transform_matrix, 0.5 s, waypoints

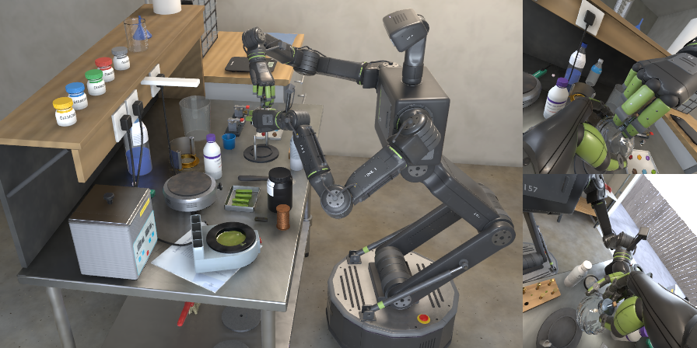R 496 -101 1027, 8 4 -100, -33 94 1, 24, tips 15 26 124, 25 65 126, 6 67 125, -10 40 58, -21 40 53. L 503 -87 983, 0 -91 -42, -100 0 0, 72, tips 15 0 124, 23 -86 126, 6 -88 126, -11 -43 56, -22 -41 51. Base. Camera 528 1748 1873, -1 -85 -52, -100 2 -2
right matrix: -0.941 -0.328 0.081 0.496 -0.325 0.945 0.039 -0.101 -0.089 0.010 -0.996 1.027; gripper: 0.024; thumb: 0.015 0.026 0.124; index: 0.025 0.065 0.126; middle: 0.006 0.067 0.125; ring: -0.010 0.040 0.058; little: -0.021 0.040 0.053
left matrix: 0.000 -1.000 0.000 0.503 -0.419 0.000 -0.908 -0.087 0.908 0.000 -0.419 0.983; gripper: 0.072; thumb: 0.015 0.000 0.124; index: 0.023 -0.086 0.126; middle: 0.006 -0.088 0.126; ring: -0.011 -0.043 0.056; little: -0.022 -0.041 0.051
base: 0.000 0.000 0.000

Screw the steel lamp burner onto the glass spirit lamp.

right matrix: -0.869 0.488 0.085 0.496 0.492 0.870 0.038 -0.101 -0.055 0.075 -0.996 1.026; gripper: 0.009; thumb: 0.019 0.053 0.115; index: 0.022 0.050 0.121; middle: 0.006 0.054 0.120; ring: -0.010 0.041 0.057; little: -0.022 0.042 0.051
left matrix: -0.001 -1.000 -0.002 0.503 -0.425 0.002 -0.905 -0.088 0.905 0.000 -0.425 0.984; gripper: 0.057; thumb: 0.018 -0.042 0.119; index: 0.020 -0.066 0.124; middle: 0.007 -0.067 0.122; ring: -0.010 -0.043 0.056; little: -0.022 -0.042 0.051
base: 0.000 0.000 -0.001
